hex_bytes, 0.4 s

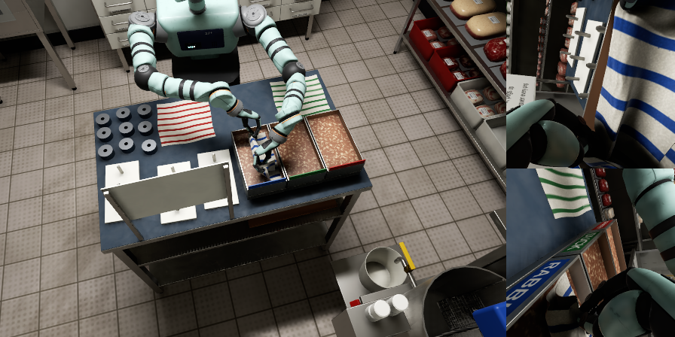R 2 1119 796, 12 87 -47, 97 0 25, 0, tips 15 41 102, 18 52 104, 5 40 105. L 47 1129 655, 13 86 -50, 97 1 26, 0, tips 12 -56 95, 17 -38 100, 1 -54 104. Base. Camera 2075, 0 87 50, 100 0 0

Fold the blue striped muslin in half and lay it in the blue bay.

83775B869800800800FFF8008008008008008008008008008307948588017F3823FFF800800800800800800800800800800800800
